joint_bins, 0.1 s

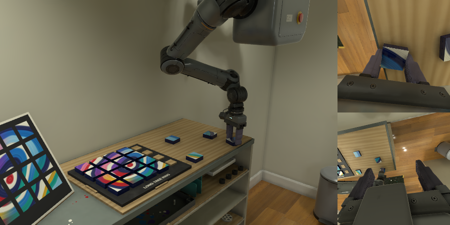R joints 138 33 -116 119 -73 35 172, 407 -157 508, 0 0 -100, 0 -100 0, 94. L joints 50 2 -124 105 -67 -47 86, 107 12 28, 0 0 -100, 95 -33 0, 49. Torso joints 736. Base. Camera -545 1195 577, 63 -71 -31, -75 -66 1

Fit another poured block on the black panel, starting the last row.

128 128 128 128 128 128 128 255 131 128 131 136 118 129 136 109 128 128 128 128
